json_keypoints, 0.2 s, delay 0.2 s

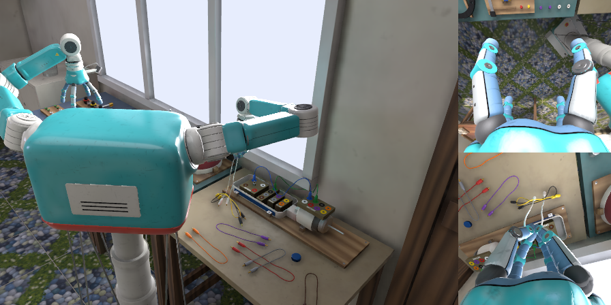R 391 -344 267, -10 16 -98, 94 -32 -15, 0, tips 0 -6 124, 3 0 126, 0 8 124, -3 0 122. L 406 259 474, 0 0 -100, 0 -100 0, 126, tips 0 73 123, 73 0 123, 0 -73 123, -73 0 123. Base. Camera -930 -368 1046, 86 4 -50, 5 -100 2
{"right": {"points": [402.9, -363.3, 384.4, 381.4, -341.0, 268.0, 400.2, -347.5, 265.1], "thumb": [0.0, -5.7, 124.3], "index": [3.0, 0.0, 125.6], "middle": [0.0, 7.7, 124.2], "ring": [-3.5, 0.0, 121.8]}, "left": {"points": [406.0, 259.3, 593.8, 406.4, 186.2, 473.8, 406.5, 332.3, 473.8], "thumb": [0.0, 72.7, 123.1], "index": [72.8, 0.0, 123.1], "middle": [0.0, -72.8, 123.1], "ring": [-72.8, 0.0, 123.1]}, "base": [0.0, 0.0, 0.000]}

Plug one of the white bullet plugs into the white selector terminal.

{"right": {"points": [401.1, -360.3, 430.5, 377.6, -336.8, 314.8, 396.9, -340.8, 311.8], "thumb": [0.0, 30.0, 90.2], "index": [-41.6, 0.0, 70.7], "middle": [0.0, -36.4, 73.5], "ring": [35.4, 0.0, 75.9]}, "left": {"points": [405.9, 259.2, 594.0, 406.4, 186.1, 474.0, 406.4, 332.2, 474.0]}}
